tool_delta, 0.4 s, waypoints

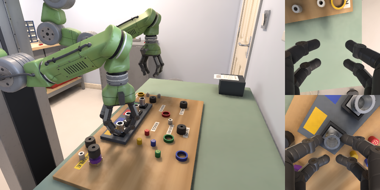R -73 316 467, -1 100 0, 95 0 30, 28, tips 18 -23 147, 18 21 147, -18 13 144, -18 -13 144. L 38 267 884, 0 100 0, -85 0 53, 40, tips 18 28 147, 18 -28 147, -18 -28 146, -18 28 147. Base. Camera 374, -1 40 91, 100 2 0

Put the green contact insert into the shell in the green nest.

R494504470500500500503t500500500i500502500m500510503r500490503 L500500500500500500501t500500500i500499500m500500500r500500499 B500500500
